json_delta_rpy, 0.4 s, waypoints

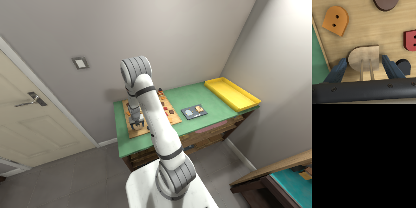R 500 50 828, 0 0 -100, -12 -99 0, 76. Base. Head -25 45. Camera -3 116 1578, 64 -30 -71, -42 -91 0

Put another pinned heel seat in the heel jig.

{"arm": {"position": {"x": -0.2, "y": 0.1, "z": -7.2}, "rotation": {"roll": 0.0, "pitch": 0.0, "yaw": -0.2}}, "base": {"forward": 0.1, "left": 0.0, "turn_left": 0.0}, "head": {"pan": -0.1, "tilt": 0.0}}
